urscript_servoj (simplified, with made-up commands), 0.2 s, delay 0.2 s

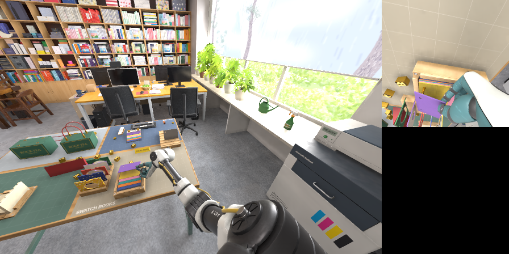R joints 28 13 76 50 -71 146, 638 -215 94, 81 58 -8, -20 14 -97, 0, tips 16 41 124, 16 55 126, 7 44 68, -10 42 60, -22 41 54. Torso joints 428. Base. Head -46 32. Camera 56 -68 712, 59 -60 -54, -72 -70 0
servoj([0.4800, 0.2298, 1.3329, 0.8679, -1.2409, 2.5546])
rq_move(255)
set_thumb([0.016, 0.041, 0.124])
set_index([0.016, 0.055, 0.126])
set_middle([0.007, 0.044, 0.068])
set_ring([-0.010, 0.042, 0.060])
set_little([-0.022, 0.041, 0.054])
set_torso([0.428])
set_base([0.000, 0.000, 0.0000])
set_head([-0.7985, 0.5640])

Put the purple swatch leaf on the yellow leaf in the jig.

servoj([0.4829, 0.2274, 1.3007, 0.8770, -1.2271, 2.5353])
set_thumb([0.017, 0.048, 0.123])
set_index([0.017, 0.049, 0.124])
set_middle([0.007, 0.044, 0.067])
set_ring([-0.010, 0.041, 0.061])
set_head([-0.7959, 0.5642])
